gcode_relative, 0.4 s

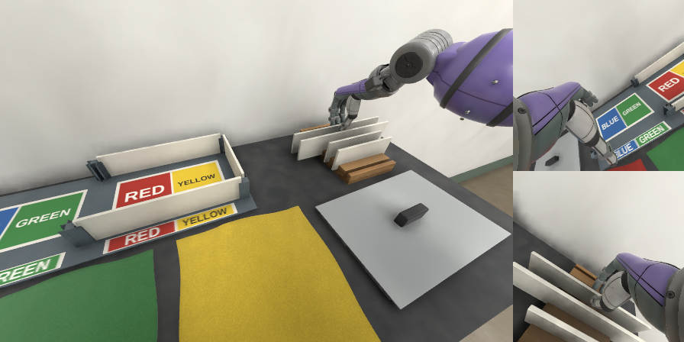R 599 -411 72, 8 0 -100, 100 2 8, 13, tips 15 33 124, 21 61 126, 4 61 125, -12 61 121. L 470 361 228, 0 0 -100, -100 0 0, 96, tips 15 12 123, 21 -106 124, 4 -106 125, -12 -107 122. Base. Head -20 41. Camera 212 -29 334, 71 -26 -66, -34 -94 0

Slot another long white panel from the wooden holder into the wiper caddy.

T1 G91 G1 X0.0 Y0.1 Z-4.8 A0.0 B0.0 C0.0 S13.0
